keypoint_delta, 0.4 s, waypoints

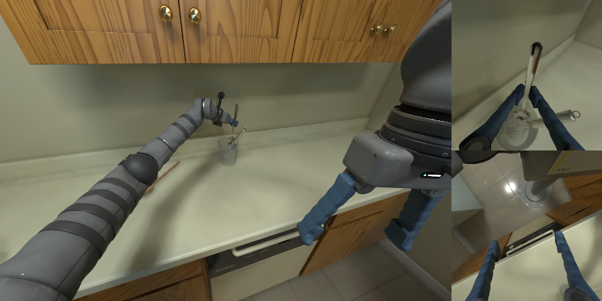R 194 232 133, 0 100 0, -100 0 6, 124. L 44 294 780, 53 50 68, 78 4 -63, 11. Camera 536, 0 52 86, 100 0 0

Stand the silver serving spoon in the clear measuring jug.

R500500500 L517550510478521500495521486
